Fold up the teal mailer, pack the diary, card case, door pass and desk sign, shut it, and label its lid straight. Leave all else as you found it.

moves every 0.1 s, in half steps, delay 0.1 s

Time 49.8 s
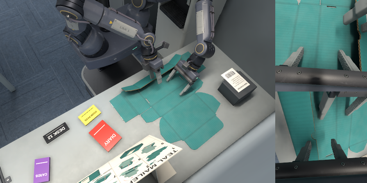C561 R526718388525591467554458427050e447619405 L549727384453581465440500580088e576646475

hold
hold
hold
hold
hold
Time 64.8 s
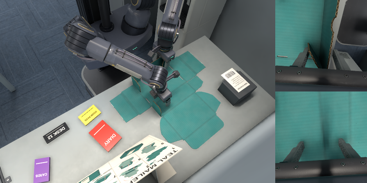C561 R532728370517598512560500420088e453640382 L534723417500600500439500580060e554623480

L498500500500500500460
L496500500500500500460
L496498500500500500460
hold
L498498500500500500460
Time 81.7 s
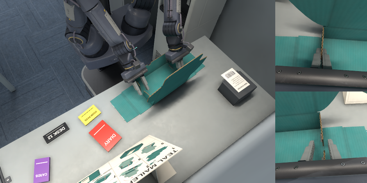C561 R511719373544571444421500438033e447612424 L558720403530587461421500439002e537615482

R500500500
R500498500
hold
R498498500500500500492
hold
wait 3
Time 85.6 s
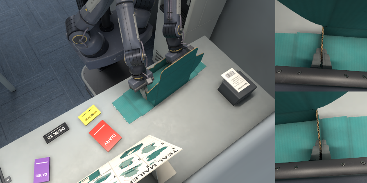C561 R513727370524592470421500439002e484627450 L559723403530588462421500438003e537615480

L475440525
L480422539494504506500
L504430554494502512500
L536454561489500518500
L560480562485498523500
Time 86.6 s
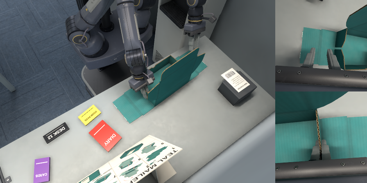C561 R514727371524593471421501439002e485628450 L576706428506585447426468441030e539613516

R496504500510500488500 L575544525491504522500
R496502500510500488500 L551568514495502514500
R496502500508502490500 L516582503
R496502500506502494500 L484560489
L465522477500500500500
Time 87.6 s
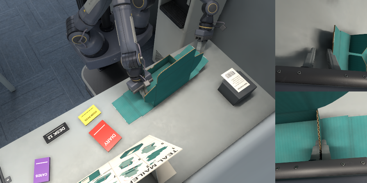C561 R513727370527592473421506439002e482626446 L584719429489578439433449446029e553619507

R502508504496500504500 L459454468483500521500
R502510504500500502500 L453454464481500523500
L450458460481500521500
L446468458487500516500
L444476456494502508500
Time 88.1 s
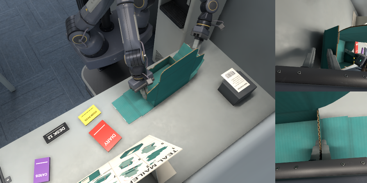C561 R514727370523593470421500439003e485628450 L573708420475565428445429455029e552618509

L444486456500502500500
L449496462504500492500
L453508464506500490500
L461522470506500492500
L477528479511500486500
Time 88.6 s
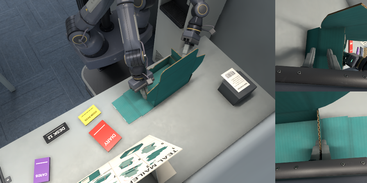C561 R514727370523593470421500439002e485628450 L559705409476565428445430455030e550617506

L490528488517498477500
L500528492521496469500
L504528492524496463500e464486459
L506526492524496461500e452484452
L506522492522496461500e436482443
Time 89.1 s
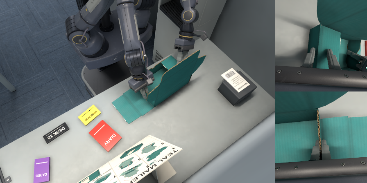C561 R514727370523593470421500439003e485628450 L556712405493578438432451446030e546615498

L504524494522496461500e425484435
L506528494520496459500e407488422
L508534494518496459500e386498407
L508536494514496461500e378512407
L510536496505496470500e397522420
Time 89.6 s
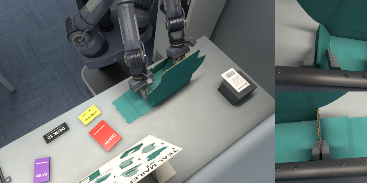C561 R514727370523593470421500439002e485628450 L557718403524585453422487438030e524612480

L510528500499498482500e434522443
L512512504e471510475
L510500506
hold
hold
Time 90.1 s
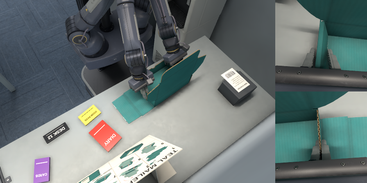C561 R514727370523593470421500439002e485628451 L559724402537581454422500437030e509615469

hold
L502498504500500500470
hold
L502498502
hold
hold
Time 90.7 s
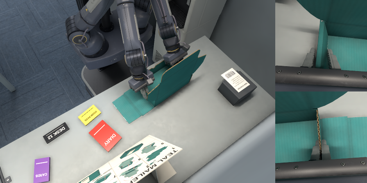C561 R514727370523593470421500439002e485628451 L559724402536581454422499438030e510615469

L502498504502498498500
L500498502
L500496500
L500494500
L500492500
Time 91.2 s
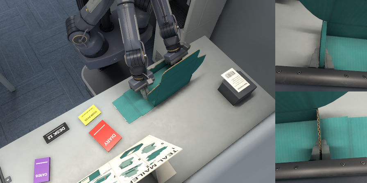C561 R514727370523593470421500439002e485628450 L559723403536581454422500438009e510615470

hold
L500496500
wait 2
L500496502500498502507
hold
Le494500498
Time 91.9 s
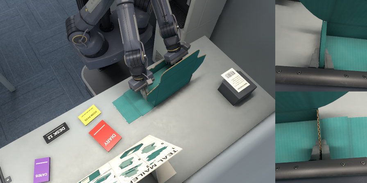C561 R514727370524593471421501439002e485628450 L560723403537581454421501438009e510614470

R498508504
hold
hold
L498504502498498500500
L498510502496498498500
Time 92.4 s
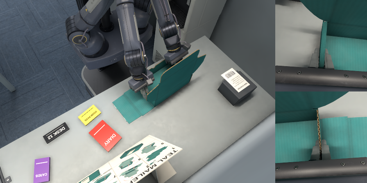C561 R514727370524593471421501439002e485628450 L560723403537581454422500438009e509614470

L498512500
R498508504500500500500 L498512500496498496500
R500500500 L500500500500500500500
L498498500502500500507
hold
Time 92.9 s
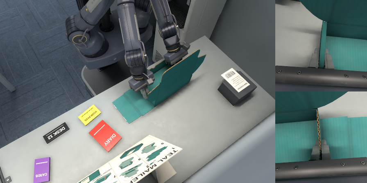C561 R514727370523593470421500439002e485628451 L560724403537580453422500438010e509615469

hold
L498498502
R498500502
Re492492492
Re479480477
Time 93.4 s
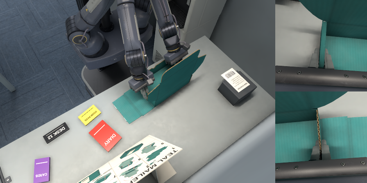C561 R514727370523593470421500439002e485628450 L560724403537580453422500438009e508615469

Re471476471
Re471476469
hold
Re492494490
hold
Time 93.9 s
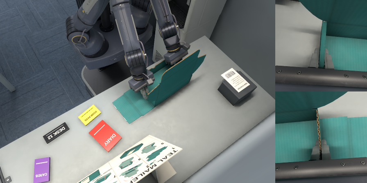C561 R514727370523593470421500439002e479623444 L560724403537580453422500438009e509615469

hold
L498500500
L498506500498498500500
L498510500496498498500
L498516502
L498524502498498498500
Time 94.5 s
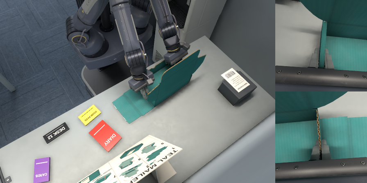C561 R514727370523593470421500439002e478622444 L560724403538580452422499438010e508615468

L498528502
L498530502
R500500500 L500500500500500500500
hold
hold
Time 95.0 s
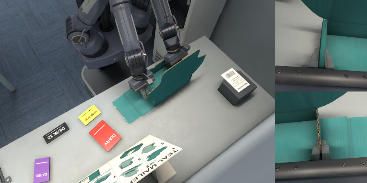C561 R514727370523593470421500439002e478622443 L559725403536581455422499437010e510615468

hold
hold
R498500502500500500527 L500498500496498498490
L500496500494500496500
R498494504 L500494500492502492500
R489462514e498498540
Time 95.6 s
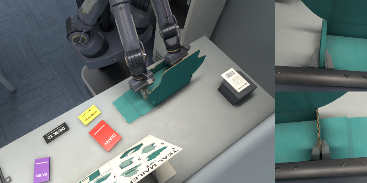C561 R514727370523592470421500439002e478622444 L560725403536580453422499438010e510615468

R479426523e489496574 L498498502
R469410523502500496500e469486567
R458414508504500492500e460480542
R443442478509502482500e445466482
R430472449513502475500e425454419
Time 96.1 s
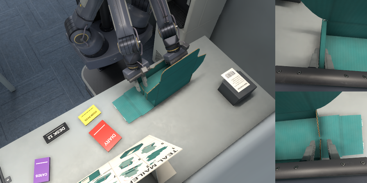C561 R507709374526592471421503439029e472619457 L560724403538578451421500439009e507615468

R423488435515502471500e412458390
R423492433515502471500e410472388
R427498431515500473500 L500500502494500502500
R433506429517500475500 L502500502492498506500
R445526428517498481500e502530388 L502502502490498510500
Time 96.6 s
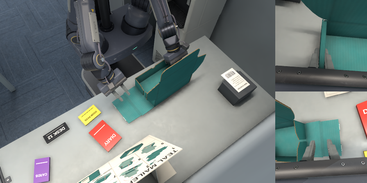C561 R488706357549585484425532442029e450611431 L559724403537578450421499439009e509615469

R457550430517498487500e531548385 L502502502488500512500
R478572459512498492500 L502502504490500512500
R494582490 L502500504490500508500
R515554517 L502500502492500504500
R531514529 L500500502496500500500
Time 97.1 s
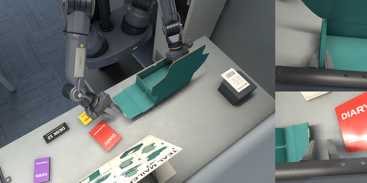C561 R479721344559580495431548446029e454621404 L560724403530578445422486439009e520613473

R535488529500502498500 L500502500502500494500
R529474525504502494500 L498502500506500488500
R529468527508500490500 L494500496505500486500
R531464527513498486500 L492500494502500488500
R535458529515500481500 L494502496500500492500
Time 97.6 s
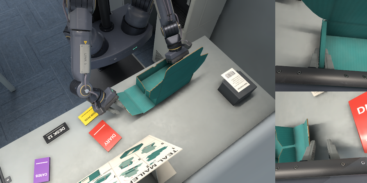C561 R486718350562578496432552448029e454619409 L560724404535579450421495438009e513614470

R539456532517500477500 L496504496500500494500
R547456538519500477500 L498506498
R550462542517498479500 L498504498
R556470546511500484500
R554478544504500494500
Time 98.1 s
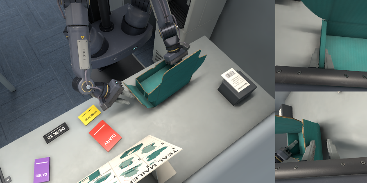C561 R498707359577564508445572457029e449616411 L560724403537580452421500438009e509615468

R554488544500500502500
R548498540494500508500
R543512536492500510500
R537522529492500510500e529502523
R523528517487500516500
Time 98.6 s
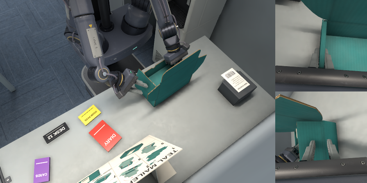C561 R512706369576565507443570456030e450613420 L560724403537579452421500439009e509615468

R512528502479502521500
R508528498471504529500
R510534494463504537500e557506568 L498502498494500496500
R510532496458504540500e574518589
R510532494454504538500e582530593
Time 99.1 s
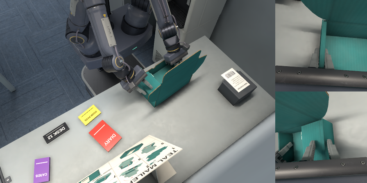C561 R516712371559580489429544445030e459613432 L560724403538580453422500438009e508615468

R508532494457504532500e573534581
R506538492463502527500
R506544492471500515500
R502540492482500503500
R496524494492500500500
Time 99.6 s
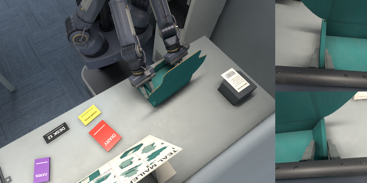C561 R518721369536583457421502439030e476621449 L560724403538579452422500438009e508615468

R490506494
R492498496
R494498496498502500500
hold
hold
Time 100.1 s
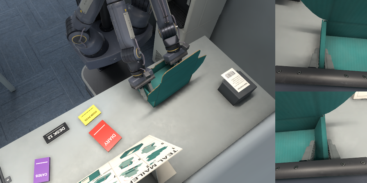C561 R518724368536581454421500438030e473619444 L559724403537579452421500439009e508615468

R496498496500500500470
hold
hold
hold
hold
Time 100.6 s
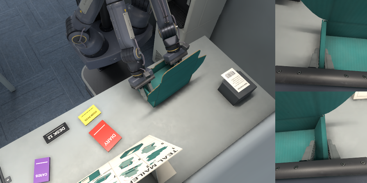C561 R518724368537581454421501438030e473619443 L559724403537579452421500439009e508615468

hold
hold
R498500502
R500498504
R500496502
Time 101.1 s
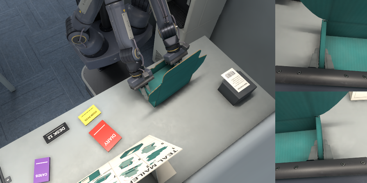C561 R516723367536581453421500439009e472618443 L560724403538579452422500438009e508615468

R500494502
hold
hold
hold
R502504502500500498507
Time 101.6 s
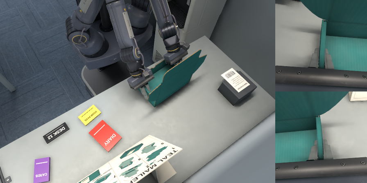C561 R516723367536581453421499439009e473619444 L560724403538579452421500438009e508615468

R500512502e476488457
R498520504e455482424
R500520502496502498500e440484404
R504512500496502496507e447490418
R504512500494500498500e453494422
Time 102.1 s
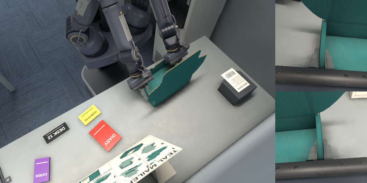C561 R516725367537580453421501439010e468616435 L560724403538579452421500438009e508615467

R500500500500500500507 L500500500500500500500
R496500496502506498507
R500500494496500500507
R508500500498498496507
R508500498496498498500
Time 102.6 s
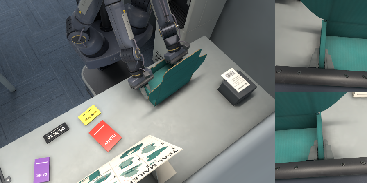C561 R517725369536581454422499437011e471618440 L560724404538580453421501438009e508615468

hold
R504500496 L496500492
R498498490 L491500486
R489500482496498498500e441480418 L479500475498500500500
R477500471498500498500e428480401 L469500465
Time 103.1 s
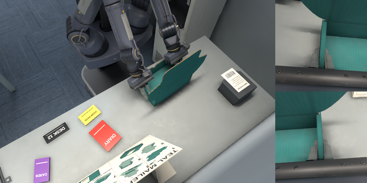C561 R516725368536581454422499438010e470617439 L560724403537580453421501439009e508615468

R466500461498502498500e420484401 L458500452500502498500
R456500454e418488407 L450500444498504498500
R454498448496502500500e425496421 L448502440498502500500
R454496440496502498500e415498415 L447500436498502500500
R445496434496504498507e411498416 L439500429498502498500
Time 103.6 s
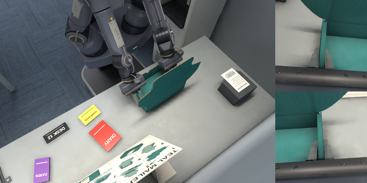C561 R506725360535581453420499440012e460615425 L551724394536580452419500441009e502618463

R445496434e415500425 L439500431498504498500
R462496456496504496500e430502441 L456500452
R466496461496504498507e432502447 L460500458
R475496467e442502454 L467500469498500498500
R498498492496500496507e459502466
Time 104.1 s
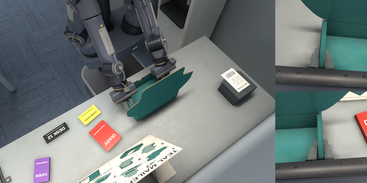C561 R495725349533581452418499442010e451615417 L541724382535580451418500443009e495622459

Re467502473
R506498498
hold
hold
hold
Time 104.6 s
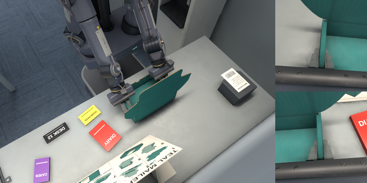C561 R494725348533581451418499443010e448614415 L540724381535580451418500443009e494622459

R506500500498498498516 L496500498498500498517
hold
hold
hold
hold
hold
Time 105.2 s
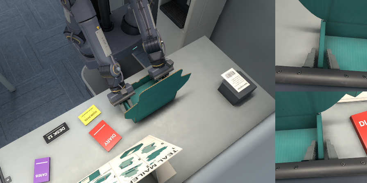C561 R494725348534581452418500442026e448614415 L540724380535580450418500443026e494622459

R502494502 L498494502
R495466514494502498500 L491466514
R487436527492502496500 L487436525496500498500
R487434531498496498500e510476592 L485426531
R489450522508488506500e545492586 L489432528500500500500
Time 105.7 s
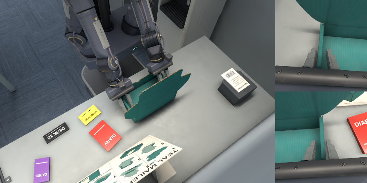C561 R493716352536579450419500442026e447611423 L537715383535579449418500443026e492619465

R489460514515484515500e557504570 L493438524
R490466510519480521500e556512542 L495432524502500502500
R496480496527470527500 L499412524504500504500
R503492486529468529500 L507394522506500504500
R500500490519480521500 L515388521508498504500
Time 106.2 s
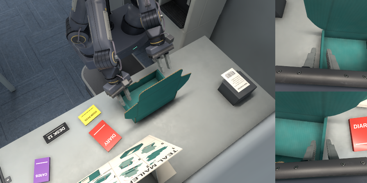C561 R491708353529592472433499426026e460613437 L536694390533581451417500444026e495611483

L523396531512498506500
L538424556520498513500
L559456578527498519500
L569490589531498523500
L568516591531498523500
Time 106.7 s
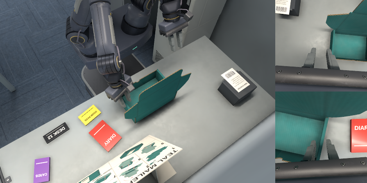C561 R491708353524595479437499422026e465615433 L547674404523591466418500443026e510607497

L568534593533498523500
L566546591533498521500e527504477
L565550589531498521500e521506465
L553542576527498519500
L530522545516498511500
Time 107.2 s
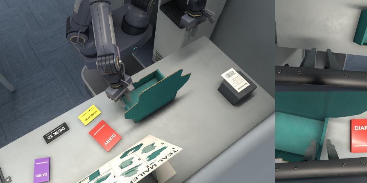C561 R491708353524595479437499422026e465615433 L565685428503600495419500441026e521607495

hold
hold
L498500500
hold
hold
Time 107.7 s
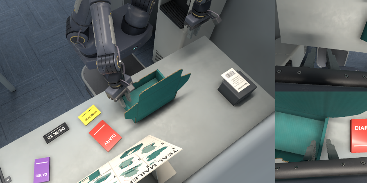C561 R491708353524595479437499422026e465615433 L568687431500600500420500441026e523608493

R498498500 L498498500
R496498500 L498500498
hold
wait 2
L498498502 B501498499
B505489498
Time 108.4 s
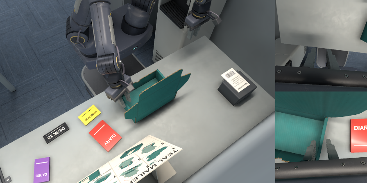C561 R491708352524595479437499422026e465615433 L568687431500600500420500441026e522608492

B511476496
B516463494
B520454493
B521452492
B519457493
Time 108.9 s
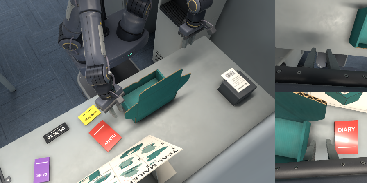C561 R480708338524595479436499423026e456615418 L558687415500600499419500442026e514608477

B515465494
B511475496
R500498502
hold
hold
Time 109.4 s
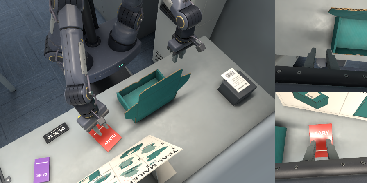C561 R468708321524595479434499425026e445615403 L547687397501600500417500444026e505608461

hold
hold
hold
hold
R498498502500500500540
R498498502500500500540
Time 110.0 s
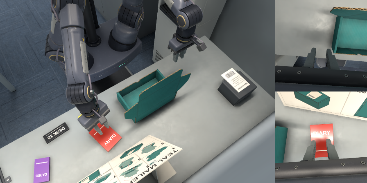C561 R469708322524595478434499425026e446615404 L548687398500600499417500444026e505608461

R500498500500500500540
R500500500500500500540
R498500502500500500540
R498498502500500500536
hold
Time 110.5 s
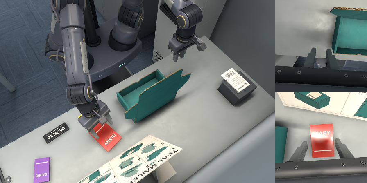C561 R469708322523595478434499425077e446615403 L548687398500600499417500444026e505608461

hold
R498508502
R496540502500502500500
R492570504502504500500
R492574502502504500500
